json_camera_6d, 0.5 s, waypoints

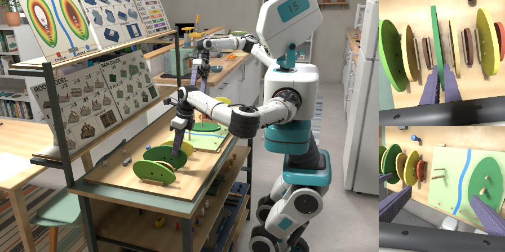R 37 -148 1651, -15 98 -10, 34 15 93, 128. L -54 105 1363, -20 87 45, 37 -36 86, 9. Base. Camera 1574, -4 -93 -38
{"right": {"position": [0.037, -0.148, 1.651], "rotation": [-0.929, -0.102, 0.355, 0.339, 0.148, 0.929], "gripper": 0.128}, "left": {"position": [-0.054, 0.105, 1.363], "rotation": [-0.908, -0.337, 0.248, 0.367, -0.358, 0.859], "gripper": 0.009}, "base": [0.000, 0.000, 0.000]}

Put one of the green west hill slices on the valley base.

{"right": {"position": [0.037, -0.148, 1.652], "rotation": [-0.929, -0.102, 0.356, 0.339, 0.148, 0.929], "gripper": 0.128}, "left": {"position": [-0.052, 0.033, 1.345], "rotation": [-0.910, -0.340, 0.237, 0.366, -0.391, 0.844], "gripper": 0.000}, "base": [0.000, 0.000, 0.000]}
